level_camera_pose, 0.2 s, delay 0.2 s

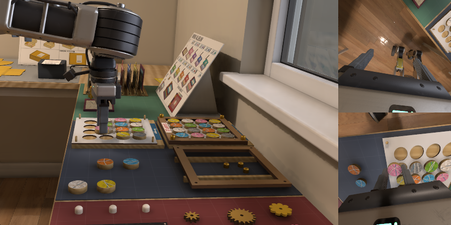R -155 329 985, 0 100 0, -30 0 95, 36. L -458 135 1252, 0 100 0, 62 0 -79, 110. Base. Camera 384, 2 27 96, 100 -7 0
R461582496500600500470500595036 L386534563500600500562500421110 B500500500

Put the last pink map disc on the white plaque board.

R463583501500600500423500563026
